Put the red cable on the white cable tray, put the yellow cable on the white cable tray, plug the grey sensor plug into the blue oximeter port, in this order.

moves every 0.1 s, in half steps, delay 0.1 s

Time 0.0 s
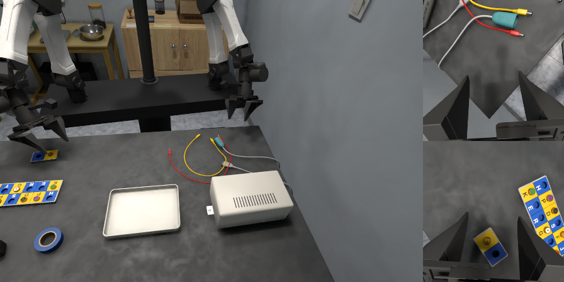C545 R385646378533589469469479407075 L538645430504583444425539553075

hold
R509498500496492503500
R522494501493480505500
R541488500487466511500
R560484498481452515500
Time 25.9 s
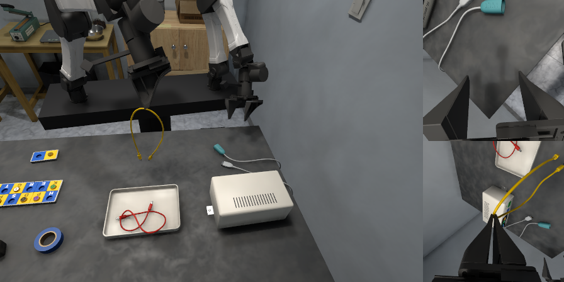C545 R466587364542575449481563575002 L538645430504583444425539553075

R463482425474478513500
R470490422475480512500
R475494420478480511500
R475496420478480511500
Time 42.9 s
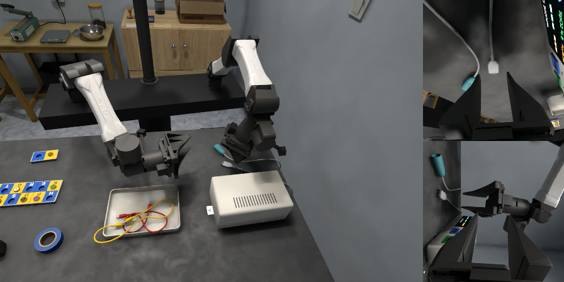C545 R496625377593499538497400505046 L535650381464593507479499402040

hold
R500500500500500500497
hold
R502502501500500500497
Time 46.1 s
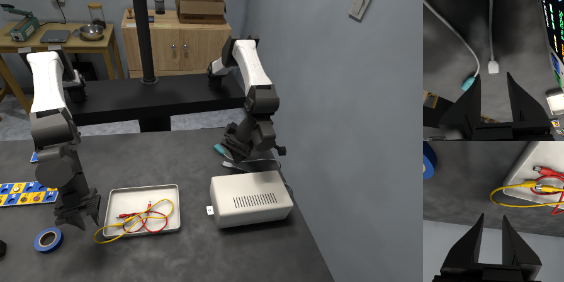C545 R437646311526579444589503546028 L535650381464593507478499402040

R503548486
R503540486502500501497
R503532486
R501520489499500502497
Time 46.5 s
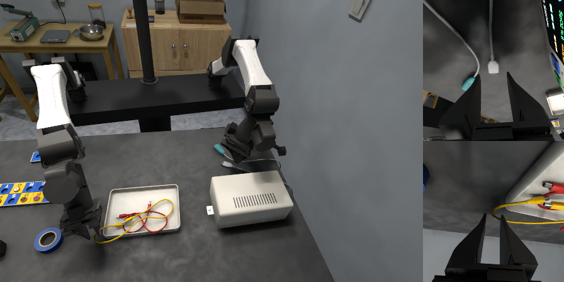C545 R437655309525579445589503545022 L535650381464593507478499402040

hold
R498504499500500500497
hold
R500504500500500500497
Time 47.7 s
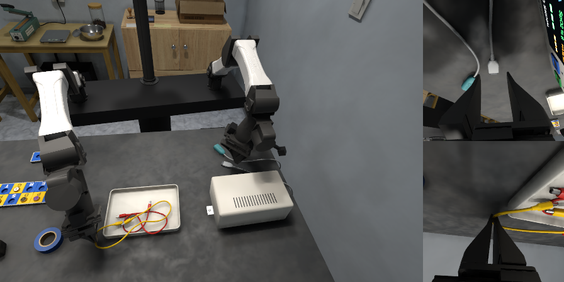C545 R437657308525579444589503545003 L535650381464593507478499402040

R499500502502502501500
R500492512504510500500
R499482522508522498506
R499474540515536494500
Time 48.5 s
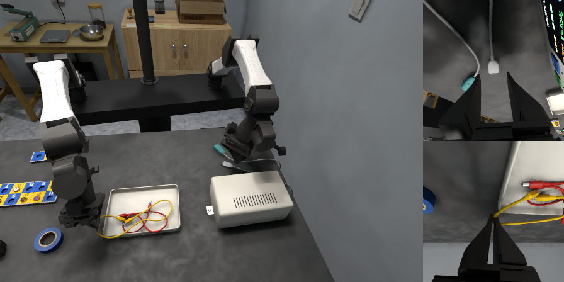C545 R438652317514585449598496520003 L535650381464593507478499402040

R514506574515538490500
R514510567514532492500
R515512556511526492500
R516518543507518495500
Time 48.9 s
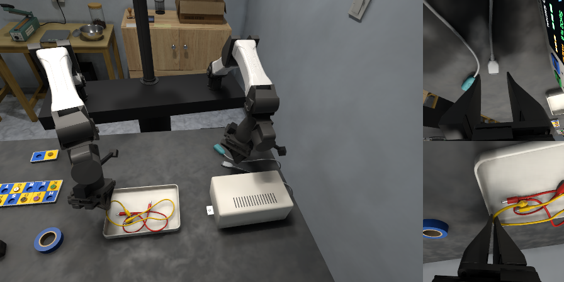C545 R440653331508589456599489494003 L535650381464593507478499402040

R514524533504512497500
R516528525
R516526518
R510516510
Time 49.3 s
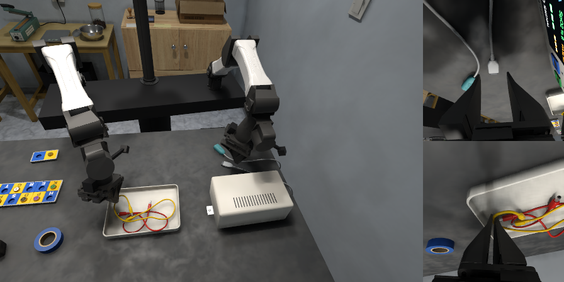C545 R443658338505591458598487485003 L535650382464593507478499402040

hold
hold
hold
hold
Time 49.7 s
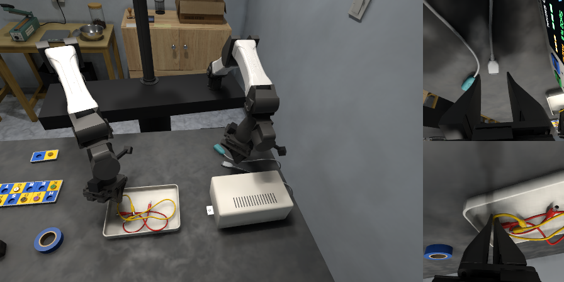C545 R444660339506591458598487485003 L535650382464593507478499402040

hold
hold
R501500498500500500519
hold
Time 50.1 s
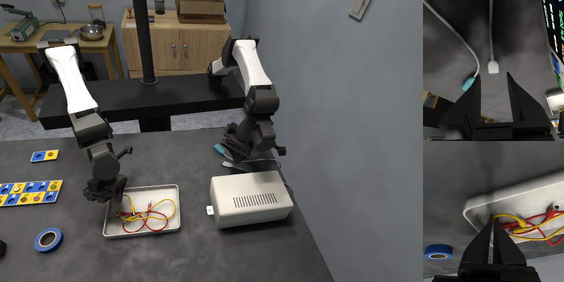C545 R444660339506591458598487485003 L535650382464593507478499402040

hold
hold
R501494503500500500505
R498480508
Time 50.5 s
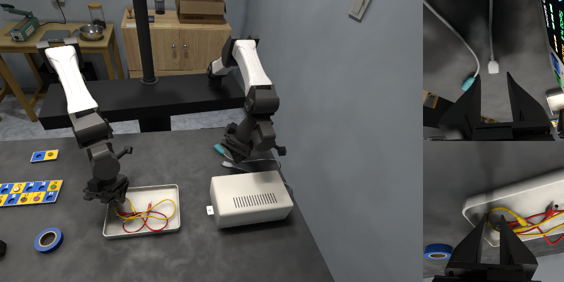C545 R444660339506591458598487485022 L535650382464593507478499402040

R496464516500500500504
R496450525
R494440531
R491428534
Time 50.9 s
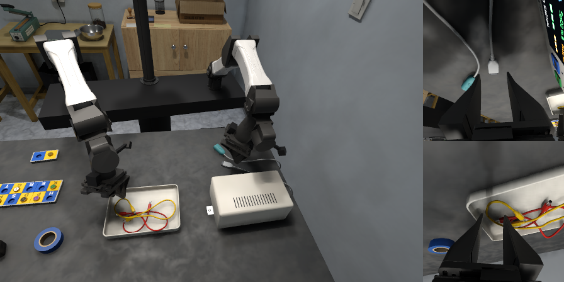C545 R444654342506591458598487486031 L535650382464593507478499402040

R491426534500500500503
R492438527
R494456519
R496478511500502500500
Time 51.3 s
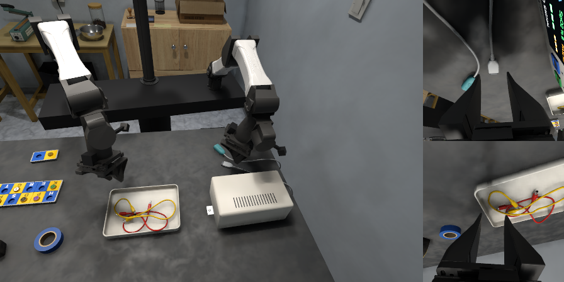C545 R442641347506591458598487486034 L535650382464593507478499402040

hold
hold
hold
L491516504501498507500
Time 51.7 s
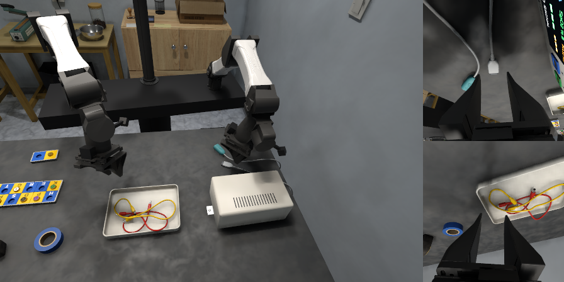C545 R442639349506591458598487485034 L535650382464593507478499402040

L483530507500492513497
L476538507500490516500
L476536503500490513500
L479532500500492509500
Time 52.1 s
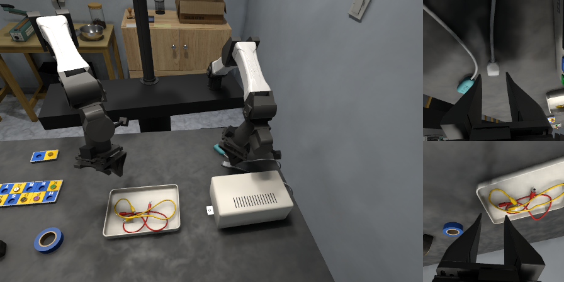C545 R442639349506591458598487485034 L531655383457590506483498402037

L486528501499494506500
L490526501
R501496503499500497500 L492526502
R513492509500500488500 L495518502
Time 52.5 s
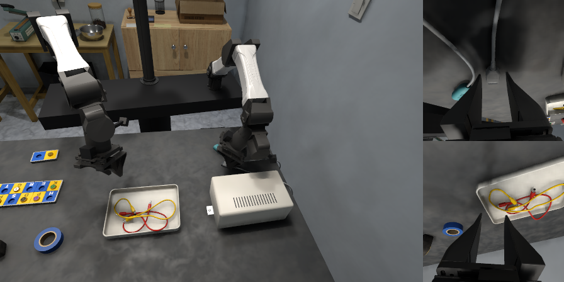C545 R442639349506591458598487485034 L529661383453588504486497401037

R531490519500498475500 L497508501500498500463
R553484529500496459500
R568480539497496446500
R576476544498494440500
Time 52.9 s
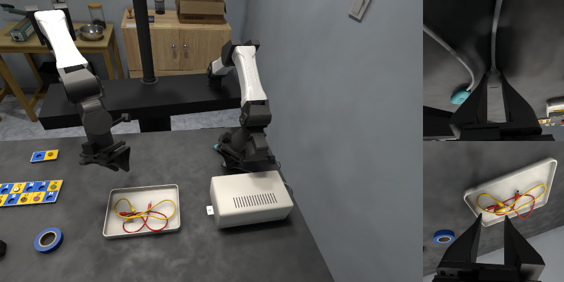C545 R448637353523588458594469487034 L528662383454588504487497401021

R578476545501490439500
R577476546503486440500
R576476548505482441500
R581478548506478442500
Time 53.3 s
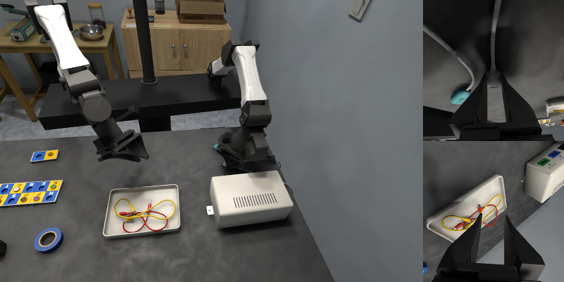C545 R463632361558572462576435492034 L528662383453588504487497401021

R583480548506474442500 L497498501
R585480544507470445500 L494480503500492500500
R585482541508466447500 L488458505502482501500
R583484540509462450500 L486432508502470501500
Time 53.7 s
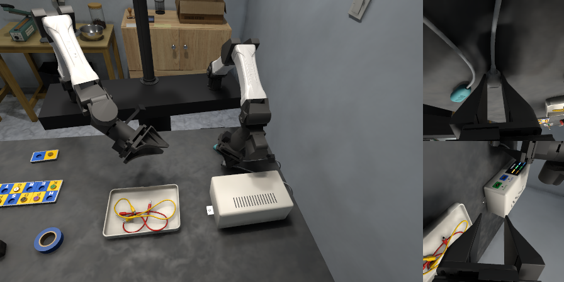C545 R479628369585547477548412500034 L528660384453588503489498401021

R583486540509458455500 L483414511502462501500
R584488539507456458500 L476406514504458502500
R587492536508452461500 L472404514504458502500
R585498532505450466500 L475406516504458502500
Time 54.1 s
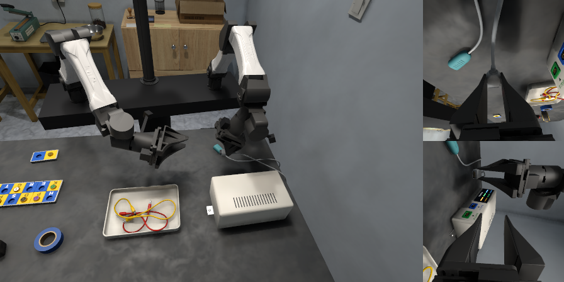C545 R494626376598519503519402504034 L524644385454588493513499401021

R582502529505450471500 L480408516502460501500
R565504524503460479500 L485424515502468501500
R544506519500470487500 L490446510502478501500
R525504513499482493500 L494468506502486501500
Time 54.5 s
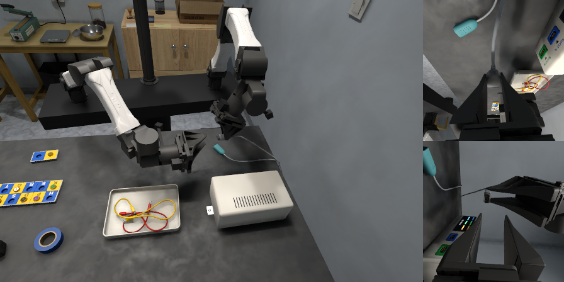C545 R508625381595502531500400505034 L521629388456588483536500407021

hold
hold
R500502500
hold
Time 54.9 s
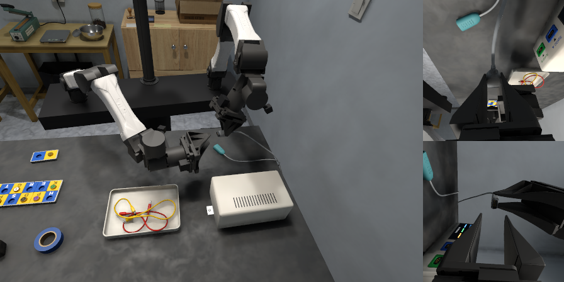C545 R510626382593500536498400505034 L521627388456588482540501408021

hold
R511498508501500498497
R523496517502502496494
R530494521500502496500
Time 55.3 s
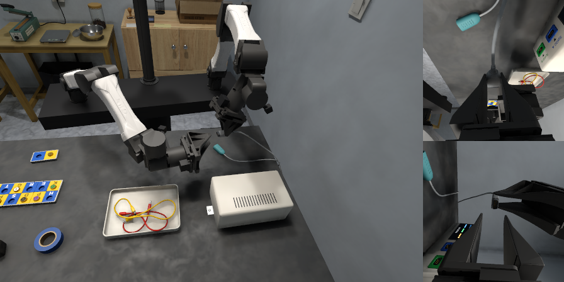C545 R512626383593499536498400505028 L521627388456588482540501408021

R531494522
R531496519499502497500
R528498515
R526500512
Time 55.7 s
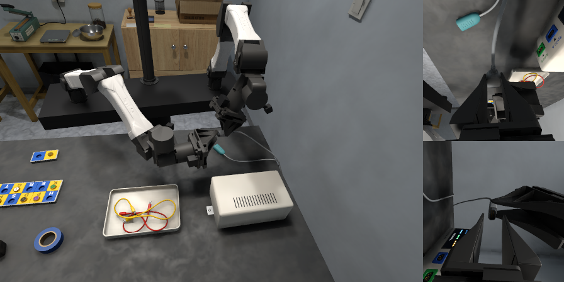C545 R517625387594498535496400505028 L521627388456588482540501408021

R524498511500500500493
hold
hold
R504502502
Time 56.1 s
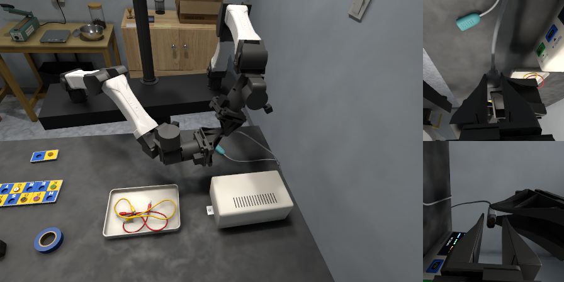C545 R521624388594497535495400505027 L521627388456588482540501408021

R502502501502500501493
hold
R500500500500500500495
hold
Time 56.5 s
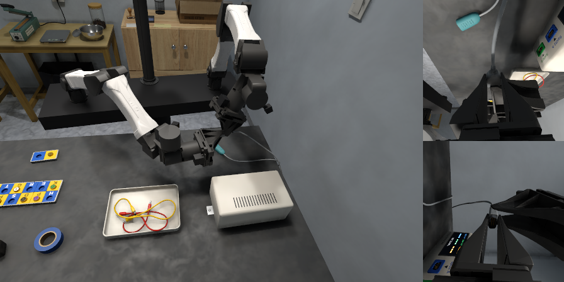C545 R521625388594498535496400505012 L521627388456588482540501408021

R502500501500500500496
hold
R500498500501500498496
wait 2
R502498501498500499500 L499498502500500500531
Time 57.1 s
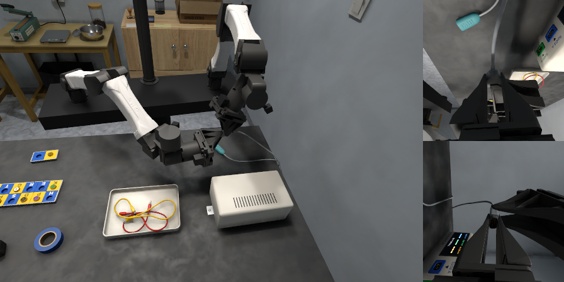C545 R521625388594497535496400504011 L521627388456588482540501408021

hold
R500500500
hold
R502500501496500498500
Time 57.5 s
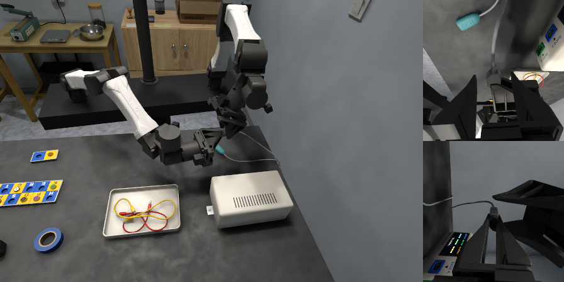C545 R521625388594497535496400505011 L521626388456588482540500408052

R500500500481500492500
R500498500462502486500
R502498501435502476500
R500498500415502468500
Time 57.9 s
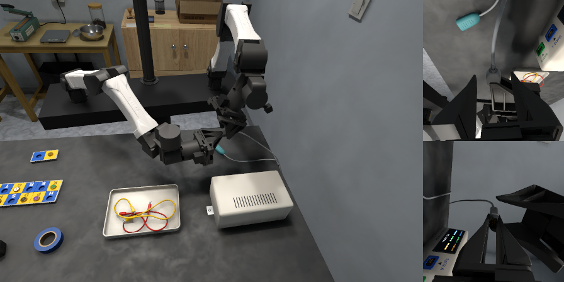C545 R521625388594498535490403520011 L521626388456588482540501408052

R500500500404502464500
R500500500397504463500
R500500500397504463500
R501498498397502463500
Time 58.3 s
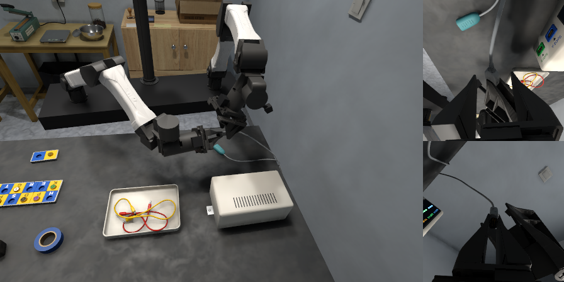C545 R521625389594498535472437572011 L521626388456588482540501408052

R501498498398502461500
R500496500400502462500
R500496500400502462500
R500496500397504463500
